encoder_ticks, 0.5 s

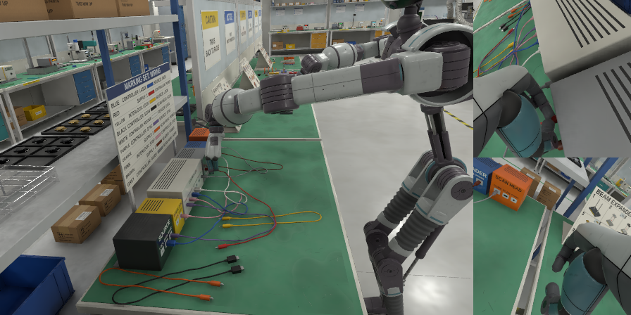R joints 123 102 -115 131 53 -56 50, 493 -493 189, 0 0 -100, 99 -17 0, 10, tips 24 37 133, 26 80 136, 8 54 93. L joints 102 7 -109 59 81 -93 157, 814 1 42, 8 -17 -98, 17 -97 19, 0, tips 21 -48 132, 27 -67 136, 9 -56 79. Torso joints 510. Base. Camera 493 1275 675, 15 -90 -40, -99 -14 -5
3443,3213,738,3544,2646,1405,2614,10,24,37,133,26,80,136,8,54,93,3207,2124,810,2724,2965,995,3829,0,21,-48,132,27,-67,136,9,-56,79,510,0,0,2048

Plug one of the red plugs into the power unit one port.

3443,3212,737,3543,2646,1406,2614,10,24,36,133,27,81,135,8,54,93,3213,2127,800,2736,2974,999,3834,0,26,-57,128,30,-57,130,9,-56,79,510,1,0,2048
